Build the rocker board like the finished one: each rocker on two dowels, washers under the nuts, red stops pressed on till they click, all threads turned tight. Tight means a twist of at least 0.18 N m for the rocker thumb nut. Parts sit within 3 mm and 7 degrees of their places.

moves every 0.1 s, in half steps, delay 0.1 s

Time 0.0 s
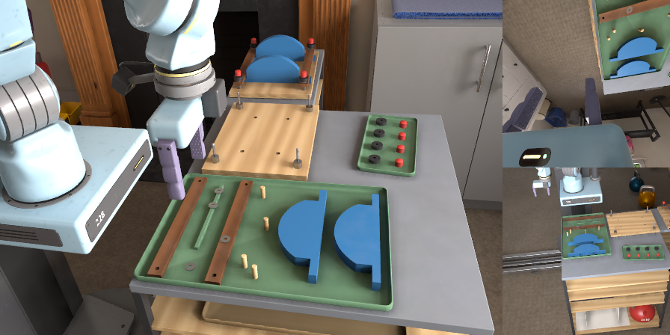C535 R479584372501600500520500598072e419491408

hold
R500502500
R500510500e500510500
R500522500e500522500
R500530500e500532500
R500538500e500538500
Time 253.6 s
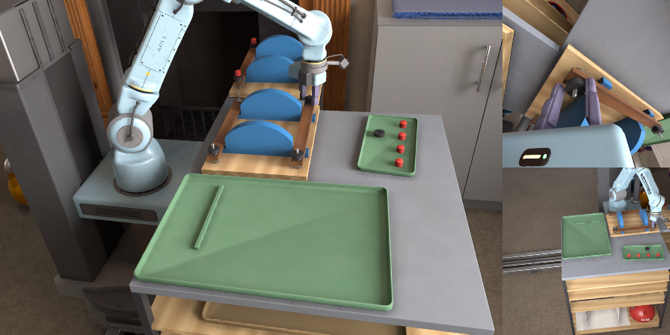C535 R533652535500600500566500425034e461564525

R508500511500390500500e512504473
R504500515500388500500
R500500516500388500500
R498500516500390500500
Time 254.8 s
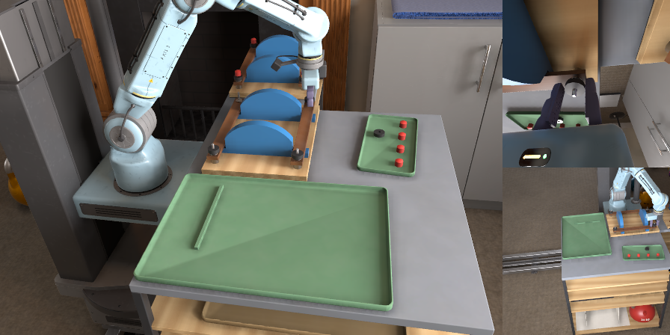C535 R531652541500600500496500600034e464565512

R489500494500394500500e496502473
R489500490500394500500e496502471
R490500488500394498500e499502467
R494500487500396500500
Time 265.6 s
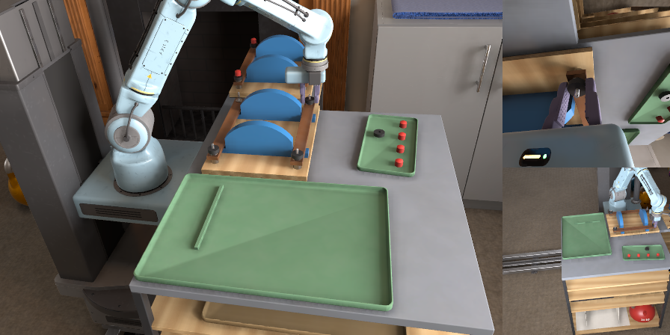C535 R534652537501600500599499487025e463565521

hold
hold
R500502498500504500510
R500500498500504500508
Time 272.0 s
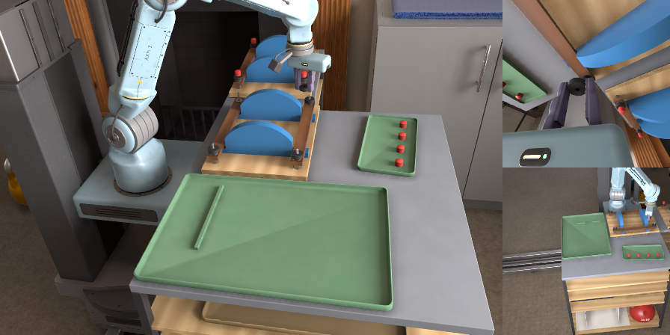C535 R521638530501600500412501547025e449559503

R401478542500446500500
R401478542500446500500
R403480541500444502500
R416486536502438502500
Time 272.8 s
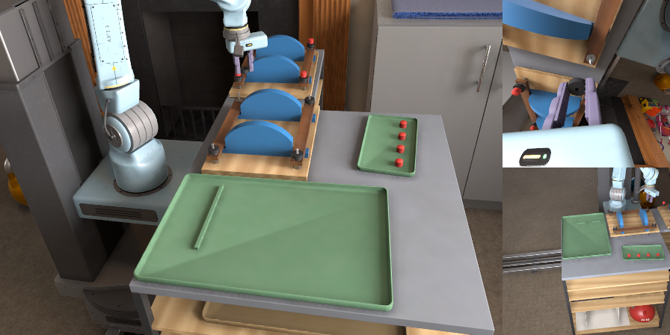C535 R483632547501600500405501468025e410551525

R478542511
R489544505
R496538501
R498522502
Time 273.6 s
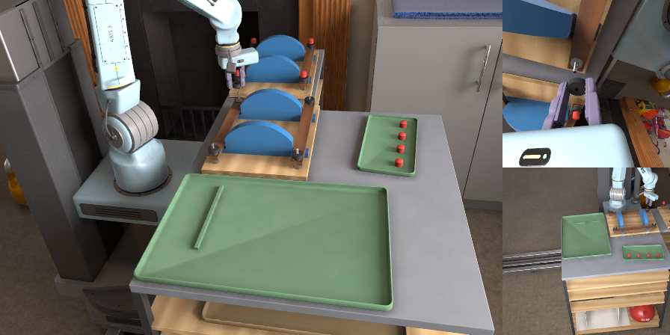C535 R477644549500600500406500467025e412550524

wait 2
R503500492
R506502485
R507504483
R506504487
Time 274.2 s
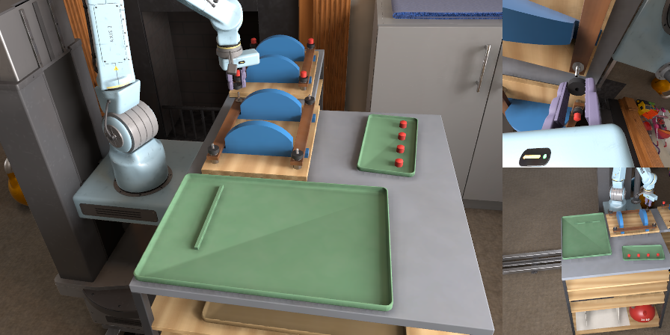C535 R478644547500600500405500467025e413550523

R503506492
R503508496
R500508500
R499508504
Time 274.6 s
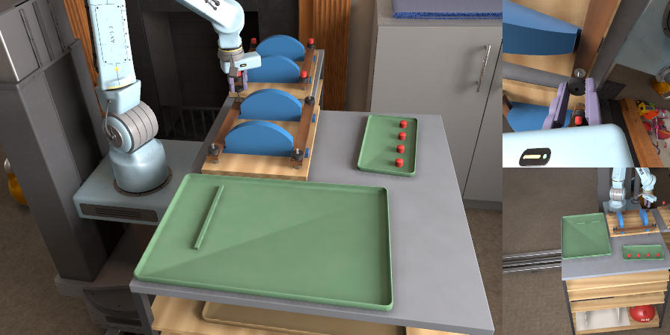C535 R479646545500600500405500467025e414550522

R500508502
R500508500
hold
R500502498
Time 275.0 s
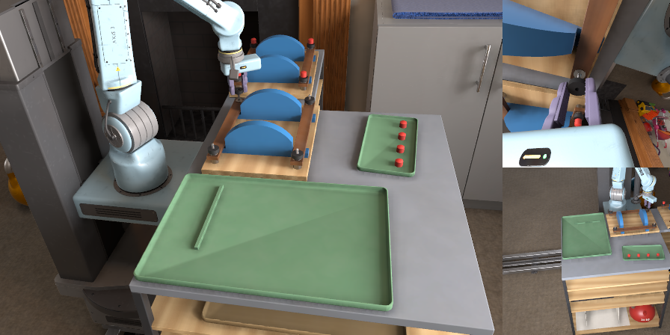C535 R479647546500600500406500467025e416550521

hold
hold
R500516500
R500530500
R500524500
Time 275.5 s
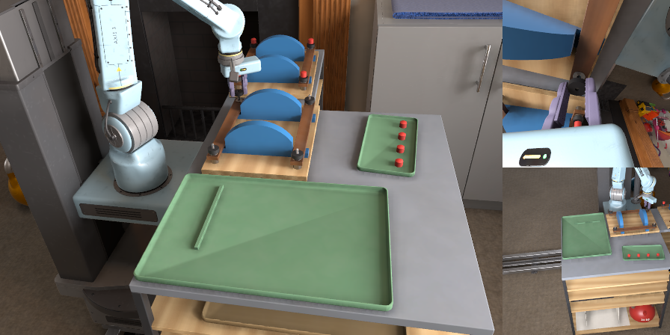C535 R479650546500600500406500467025e417550521

hold
hold
R500502502500538500500
R499502508500576500500
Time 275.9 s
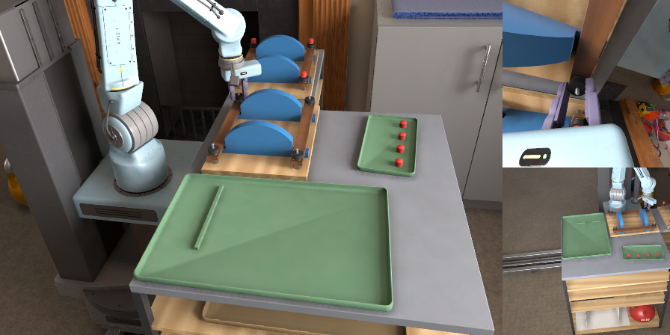C535 R479651546500600500404500471025e420551519

R499502508500588500500
R501502508500590500500
R503502508500592500500
R505502509500592500500
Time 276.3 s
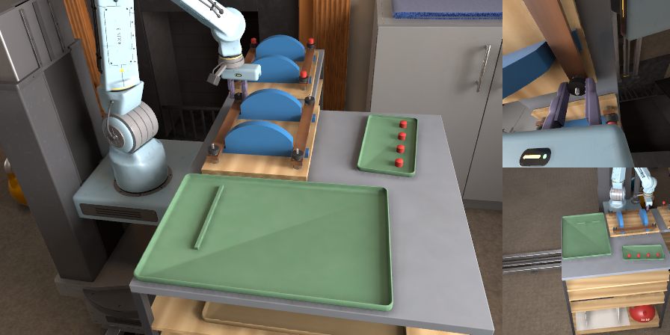C535 R479651548501600500407500536025e421551519

R507502507500592500500
R509502505500592500500
R509502505500592500500
R512502504500592500500
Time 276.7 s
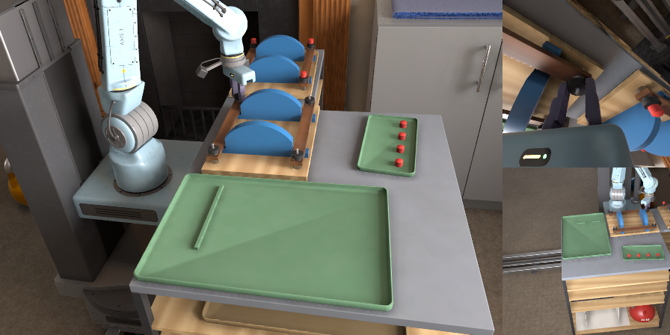C535 R480651550501600500451500587025e423551518

R512502502500594500500
R514502500500598500500e520502491
R515502496500600500500e518502490
R513502494500600500500
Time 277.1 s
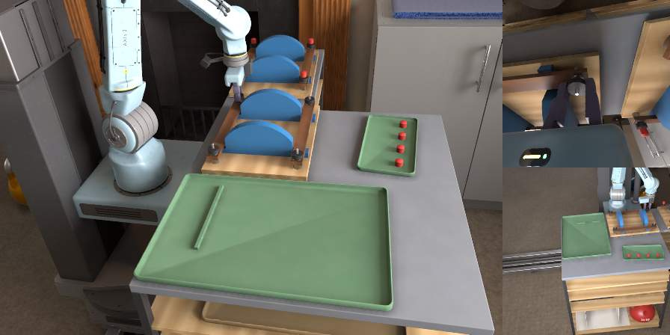C535 R482651550501600500520500598025e426551517

R513502492500598500500
R511502492500600500500
R510502489500602500500
R508502487500602500500
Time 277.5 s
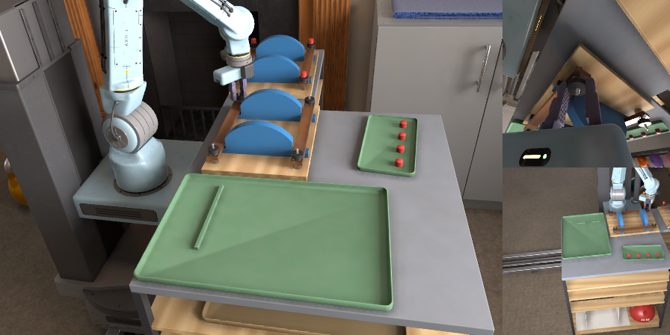C535 R484651549501600500581500558025e427552517

R506502485500606500500
R504502484500608500500
R500502484500606500500
R498502486500606498500
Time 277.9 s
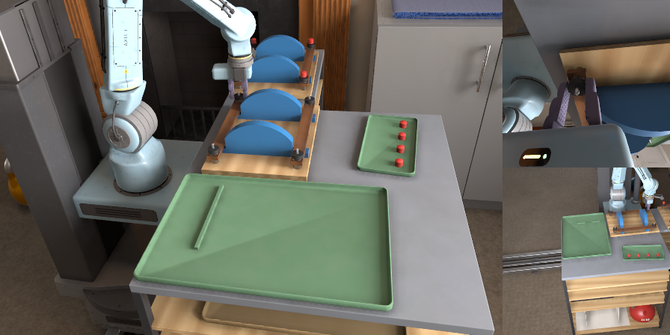C535 R485652547500600500599500483025e427551517

R496502485500604498500
R494502487500598500500
R495502491500566500500
R499502494500524500510
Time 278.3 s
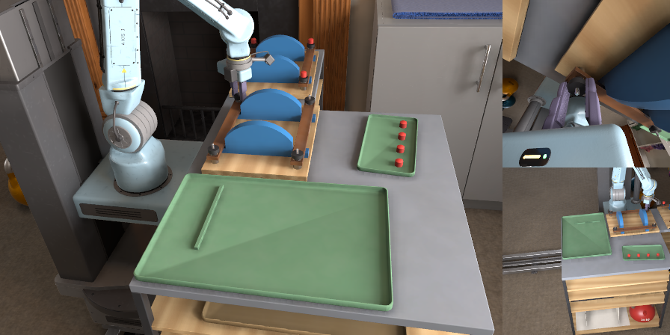C535 R484652545500600500562500422025e425551518

R501502494500506500509
R500502498500496500500
R504500503500462498500
R509500505500422498500
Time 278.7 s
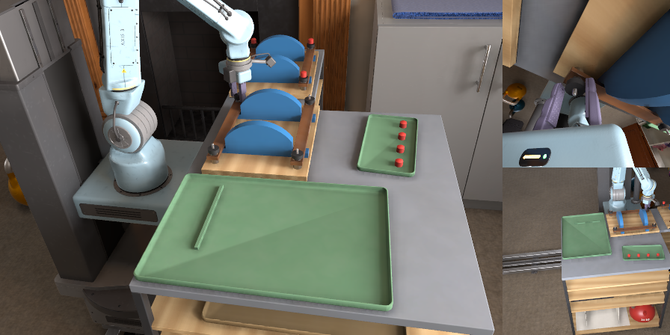C535 R484652544500600500562500422034e425551518

R511500508500402500500
R507502511498396500500
R504500515500394500500e513502492
R500500514500394500500e511502492
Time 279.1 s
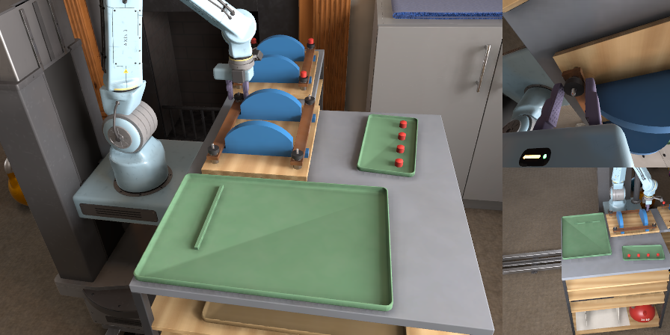C535 R486652546501600500599499484034e427552517

R498500512500396500500
R494500515500394500500
R492500513500396500500
R490500511500398500500
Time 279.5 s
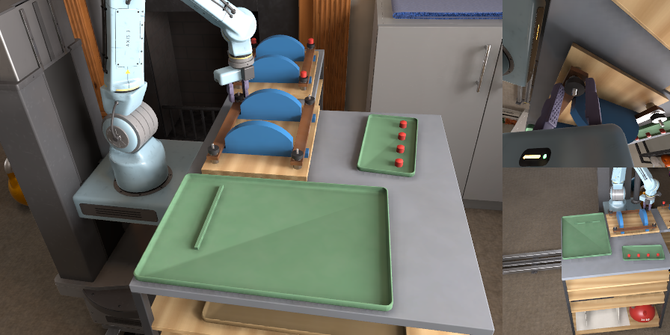C535 R485652549501600500580499560034e429552516

R489500507500400500500
R487500504500402500500
R487500504500402500500
R488500502500404498500
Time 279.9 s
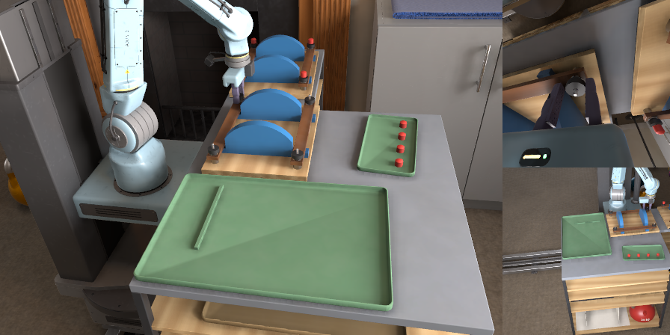C535 R483652551500600500516500599034e428552516

R486500498500406498500
R487500494500408500500
R491500495500410500500
R491498493500412500500
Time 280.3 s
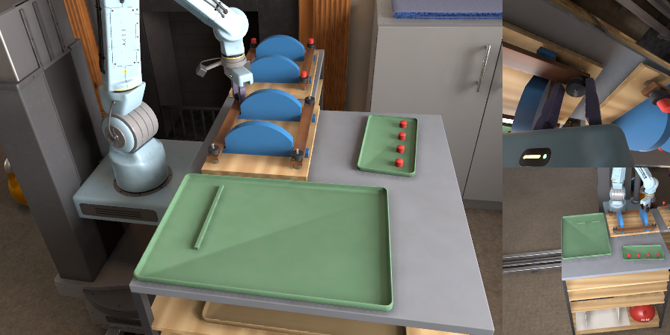C535 R480652550500600501448500585034e425551517

R491500491498412500500
R493500489500410500500
R495500489500410500500
R497500490500412498500
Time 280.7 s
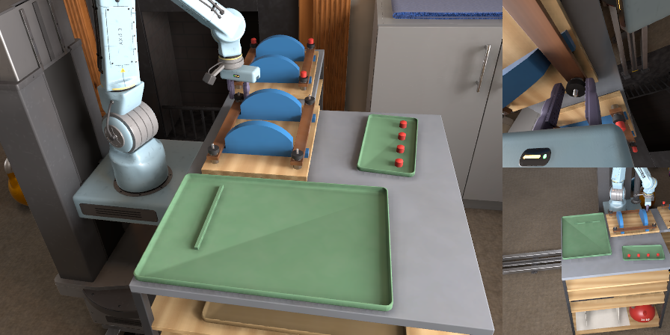C535 R478652548500600500406500534034e422551518

R500500488500412498500
R500500488500412500500
R502500488500410500500
R506500489500408500500
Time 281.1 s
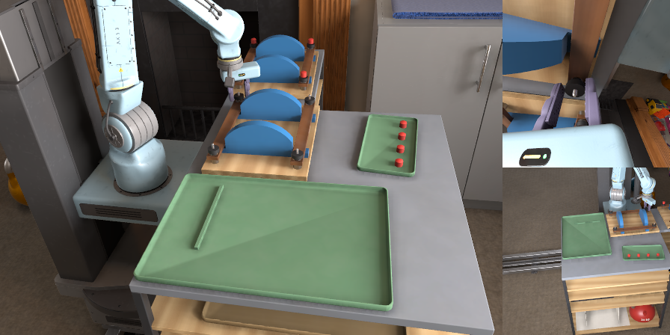C535 R478652546501600500405501468034e420551519

R508500489500406500500
R509500491500404500500
R511500493500402500500
R513500496500408500466
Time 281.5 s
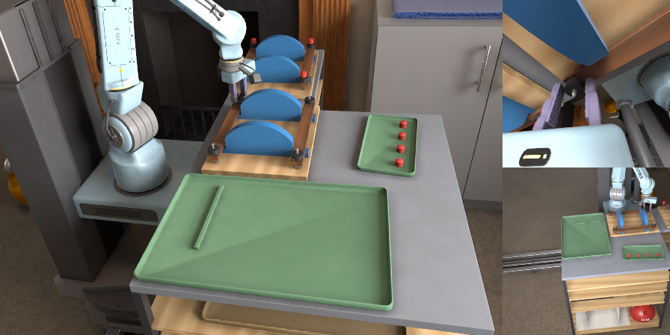C535 R480652543501600500450501413034e420551519

R508500499500442500500e512502486
R504500503e510500489
R500500500
R500500500500500500500
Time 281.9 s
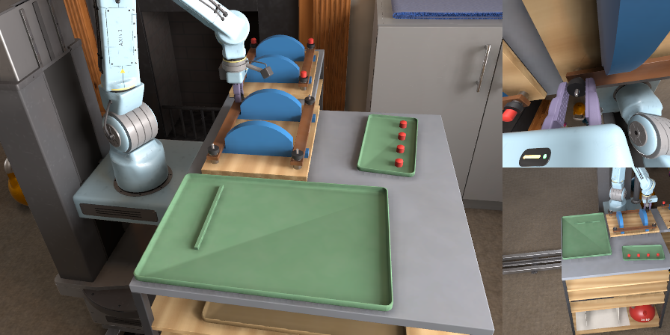C535 R482652544501600500483500401026e423551516

hold
hold
R494500499500544500500
R490500501500586500500
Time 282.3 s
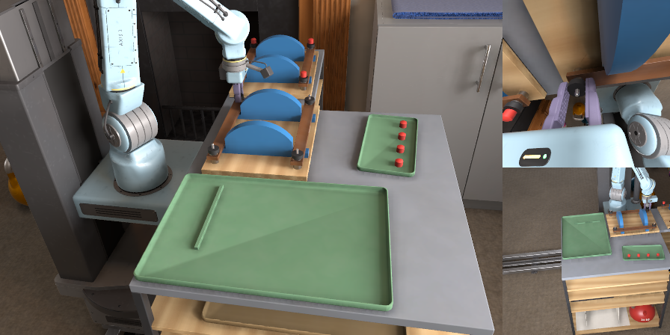C535 R481652544501600500480500402025e423551516

R489500505500600500500
R491500507500600500500
R493500507500600500500
R495500509500596500500
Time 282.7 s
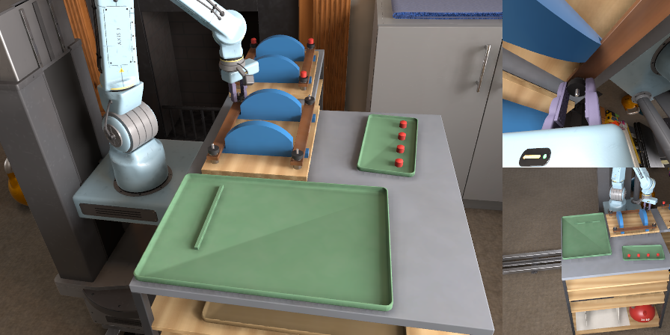C535 R479652545501600500419501441025e421551518

R497500510500594500500
R499500510500590500500
R501500510502590500500
R503500508502588500500
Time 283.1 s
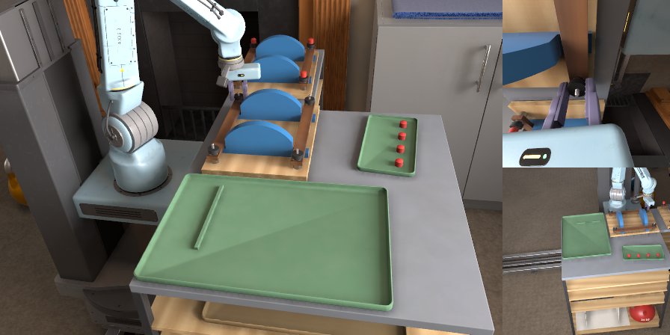C535 R479652547501600500400501508025e421551518

R505500509500588500500
R507500509500590500500
R509500507502592500500
R509500505500592500500
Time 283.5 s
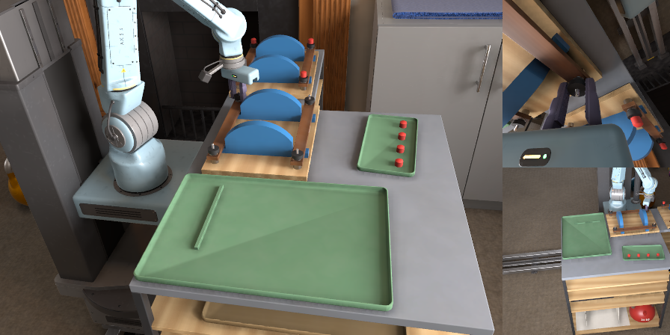C535 R479652549501600500427501568025e423551518

R511500506500592500500
R512500504502592500500
R514502500500594500500
R514502498500594500500
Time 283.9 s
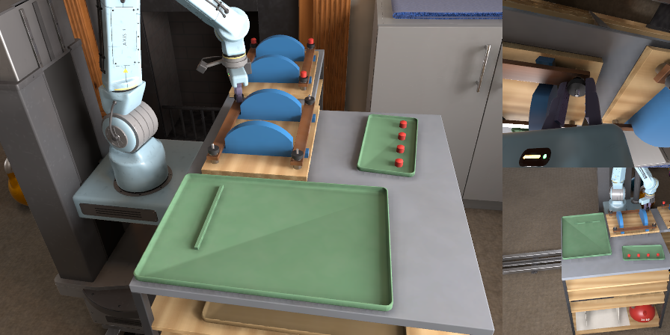C535 R481652550501600500489500599025e425551517

R515502496500596500500
R513502494500598500500
R513502492500600500500
R512502490500600500500e507502493
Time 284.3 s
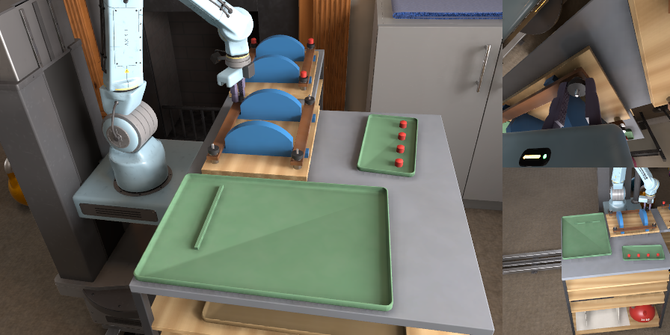C535 R483652550500600500559500581025e427551517

R510502487500602500500e503502494
R508502487500604500500e500500498
R504502484500606500500e498498500
R502502484500606500500
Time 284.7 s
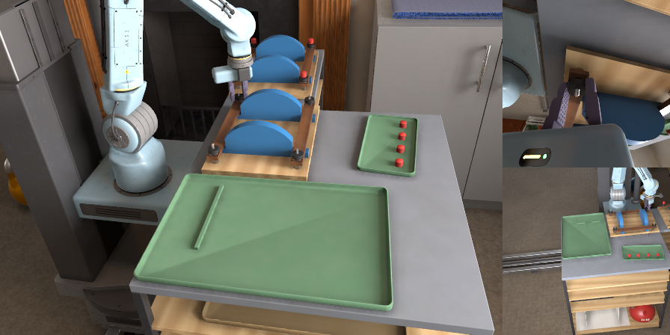C535 R485652548500600500599500516025e428552517

R500502486500604500500
R498502486500604500500
R494502487500604500500
R493502489500590500500
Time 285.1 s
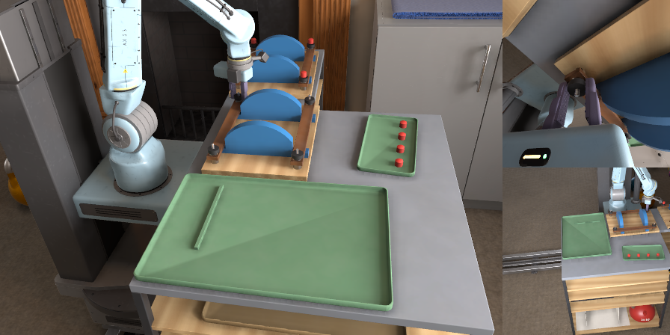C535 R484652545500600500581500441025e426551517

R495502493500550500500
R499502496500516500510
R501502496500502500509
R503502496500486500500
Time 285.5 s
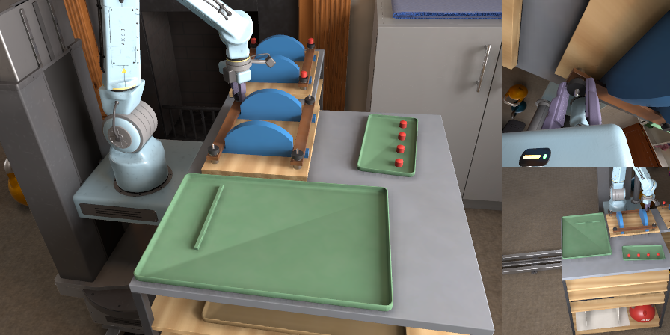C535 R484652544500600500557500418030e425551518

R506498501500448500500
R509498505500414500500
R509500509500398500500
R506500513500394500500
